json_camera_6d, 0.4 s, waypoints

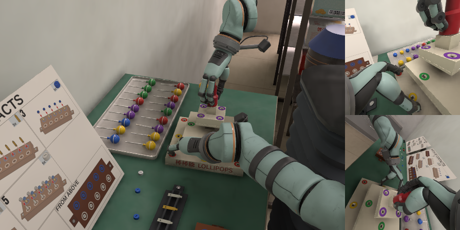R 101 -41 902, -1 84 55, -67 40 -63, 17, tips 12 27 104, 20 56 104, 5 58 104. L 51 97 899, 11 42 90, 96 20 -21, 81, tips 14 7 102, 20 -88 105, 5 -90 105. Base. Camera 1398, 2 -84 -54
{"right": {"position": [0.101, -0.041, 0.902], "rotation": [0.745, 0.367, -0.557, -0.667, 0.403, -0.626], "gripper": 0.017, "thumb": [0.012, 0.027, 0.104], "index": [0.020, 0.056, 0.104], "middle": [0.005, 0.058, 0.104]}, "left": {"position": [0.051, 0.097, 0.899], "rotation": [0.263, -0.885, 0.384, 0.959, 0.195, -0.206], "gripper": 0.081, "thumb": [0.014, 0.007, 0.102], "index": [0.020, -0.088, 0.105], "middle": [0.005, -0.090, 0.105]}, "base": [0.000, 0.000, 0.000]}

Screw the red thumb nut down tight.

{"right": {"position": [0.098, -0.042, 0.900], "rotation": [-0.065, 0.534, -0.843, -0.998, -0.048, 0.047], "gripper": 0.002, "thumb": [0.015, 0.042, 0.099], "index": [0.019, 0.047, 0.103], "middle": [0.005, 0.049, 0.102]}, "left": {"position": [0.051, 0.101, 0.900], "rotation": [0.266, -0.883, 0.386, 0.959, 0.200, -0.203], "gripper": 0.080, "thumb": [0.008, 0.004, 0.103], "index": [0.020, -0.088, 0.105], "middle": [0.004, -0.088, 0.106]}, "base": [0.000, 0.000, 0.000]}
